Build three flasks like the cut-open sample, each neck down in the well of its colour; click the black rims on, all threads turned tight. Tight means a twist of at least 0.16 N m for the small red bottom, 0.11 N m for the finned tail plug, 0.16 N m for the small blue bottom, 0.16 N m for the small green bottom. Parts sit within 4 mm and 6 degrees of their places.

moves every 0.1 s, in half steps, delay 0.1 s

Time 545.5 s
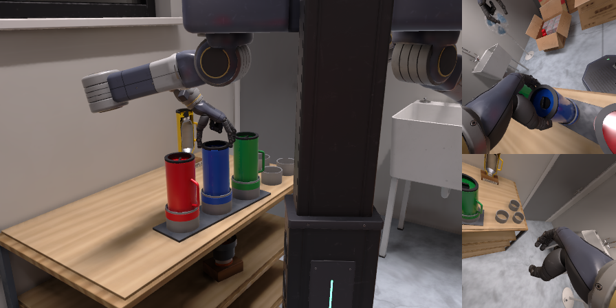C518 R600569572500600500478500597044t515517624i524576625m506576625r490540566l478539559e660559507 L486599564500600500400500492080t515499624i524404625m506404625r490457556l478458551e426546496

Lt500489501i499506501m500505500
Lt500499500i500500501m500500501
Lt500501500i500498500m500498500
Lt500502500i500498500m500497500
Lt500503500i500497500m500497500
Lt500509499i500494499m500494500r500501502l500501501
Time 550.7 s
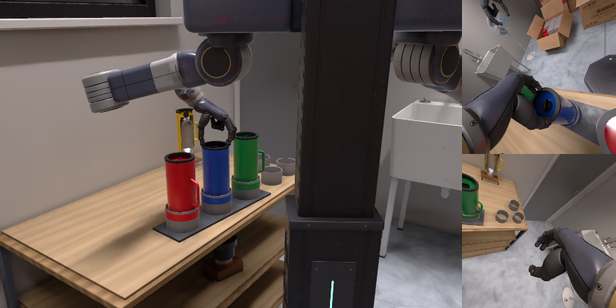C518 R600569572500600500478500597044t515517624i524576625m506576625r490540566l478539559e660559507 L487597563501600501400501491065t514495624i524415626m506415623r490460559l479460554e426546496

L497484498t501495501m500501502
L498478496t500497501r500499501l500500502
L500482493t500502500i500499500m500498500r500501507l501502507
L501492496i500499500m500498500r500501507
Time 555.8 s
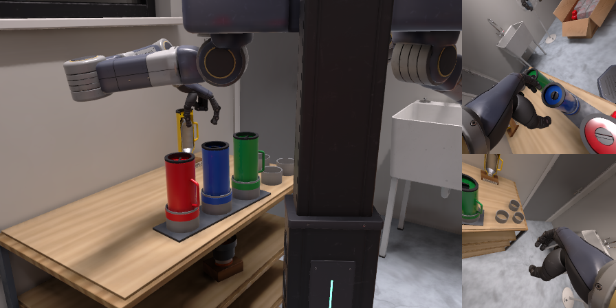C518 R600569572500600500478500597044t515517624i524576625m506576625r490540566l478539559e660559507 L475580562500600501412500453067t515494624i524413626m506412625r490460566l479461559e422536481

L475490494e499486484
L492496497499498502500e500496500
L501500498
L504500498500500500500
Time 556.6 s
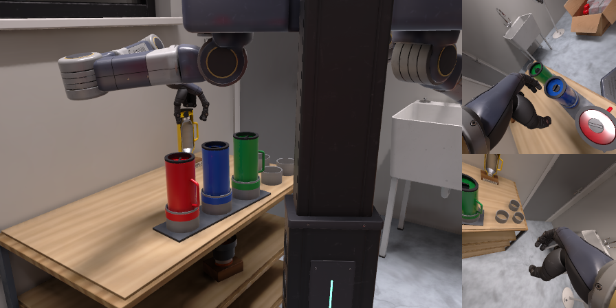C518 R600569572500600500478500597044t515517624i524576625m506576625r490540566l478539559e660558507 L469578560500600500416500445067t515494624i524413626m506412625r490460566l479461559e421534476

hold
hold
hold
hold
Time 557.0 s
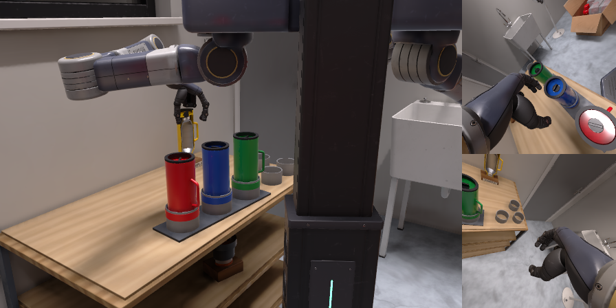C518 R600569572500600500478500597044t515517624i524576625m506576625r490540566l478539559e660558507 L469578560500600500416500445067t515494624i524413626m506412625r490460566l479461559e421534476

hold
hold
hold
hold
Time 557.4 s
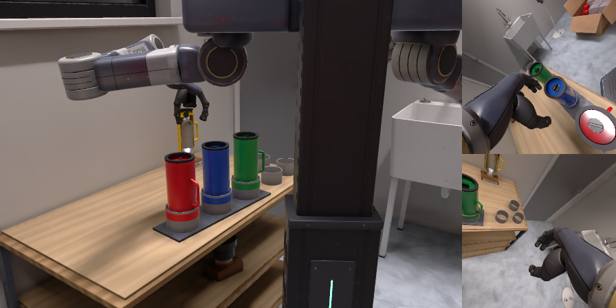C518 R600569572500600500478500597044t515517624i524576625m506576625r490540566l478539559e660558507 L469578560500600500416500446067t515494624i524413626m506412625r490460566l479461559e421534476

done
